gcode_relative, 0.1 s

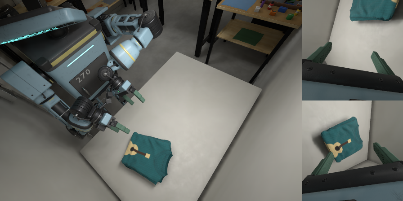R 465 -151 1083, 65 17 -74, 72 19 67, 105. L 423 13 1085, 68 5 -73, -71 -18 -68, 106. Base. Camera 780 -184 1726, -40 32 -86, 78 61 -13

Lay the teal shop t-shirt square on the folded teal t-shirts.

T1 G91 G1 X0.1 Y3.7 Z3.2 A0.1 B-0.6 C0.1 S110.0
T2 G91 G1 X-1.1 Y5.0 Z4.3 A0.2 B-0.4 C0.1 S109.8
